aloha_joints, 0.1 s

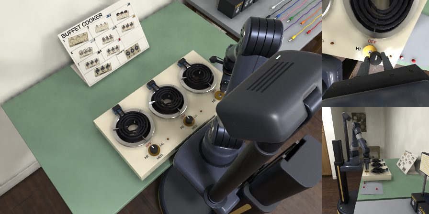R joints 52 23 117 0 40 -82, 248 -241 133, 0 0 -100, 51 -86 0, 35. Torso joints 530. Base. Camera -62 429 1118, 37 -33 -87, -66 -75 0
[0.905, 0.397, 2.048, -0.008, 0.698, -1.435, 0.32, 0.530, 0.000, 0.000, 0.000]

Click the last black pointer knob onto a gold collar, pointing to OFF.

[0.887, 0.388, 2.100, 0.006, 0.660, -1.416, 0.23, 0.530, 0.000, 0.000, 0.000]
